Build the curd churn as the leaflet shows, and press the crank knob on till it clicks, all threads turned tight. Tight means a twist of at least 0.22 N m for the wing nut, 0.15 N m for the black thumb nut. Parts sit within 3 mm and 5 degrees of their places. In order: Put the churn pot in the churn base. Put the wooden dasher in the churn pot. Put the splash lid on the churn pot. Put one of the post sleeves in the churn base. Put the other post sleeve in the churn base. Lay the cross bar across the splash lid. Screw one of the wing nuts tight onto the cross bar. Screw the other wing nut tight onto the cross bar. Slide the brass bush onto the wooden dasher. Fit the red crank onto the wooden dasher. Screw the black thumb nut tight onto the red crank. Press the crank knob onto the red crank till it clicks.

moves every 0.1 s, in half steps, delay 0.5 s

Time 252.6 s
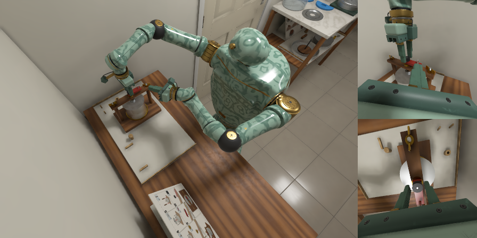C561 R430693401500600499435500576036e469645461 L458686401409515538541525588000e547671319

R491550397491516511500e493540428 L579510392501456446500
R492558399490518513500e498536426 L582508391505454446500
R492570410492516514500 L586508393510454446500
R492580421493516512504 L587508393512452444500
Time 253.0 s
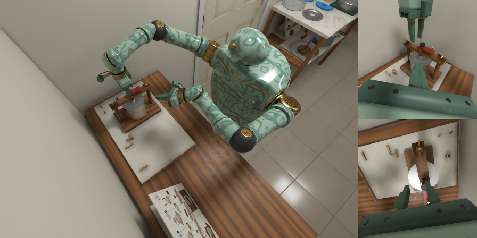C561 R429686391497600497439500579040e471642454 L470687384410541518527519594000e554656313

R491586442493514512500 L585506399516452446500
R495588461493512512500 L584504401520452447500
R496578479494510510500 L581502408520454452500
R498568488495508507500 L578500415520458456500
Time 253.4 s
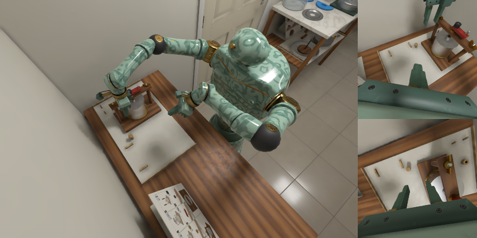C561 R427698369488599493449500586042e470648437 L487690360431572493501510599000e567639309

R500552496496506505500e496516498 L567500428520464463500
R500538500498504504500 L555500440519468471500
R499518502498502504500 L542500457514476478500
L530498469509482482500
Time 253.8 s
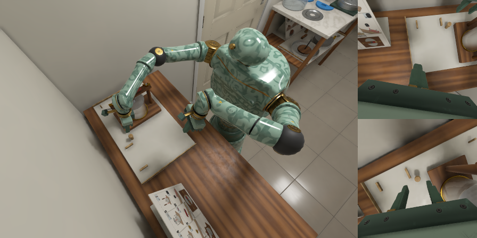C561 R425717357480597490458500591046e470658427 L505691338467594487468502595000e580632304

L516498483
R502498501
hold
hold
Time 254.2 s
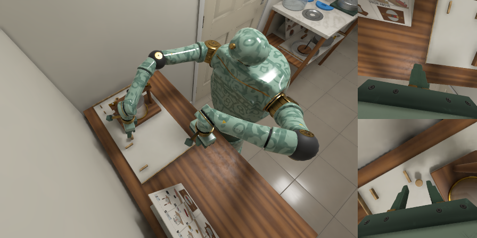C561 R425727356476597490462501592046e470662426 L519691323494600496445500584000e589632299

hold
hold
R499500502
hold
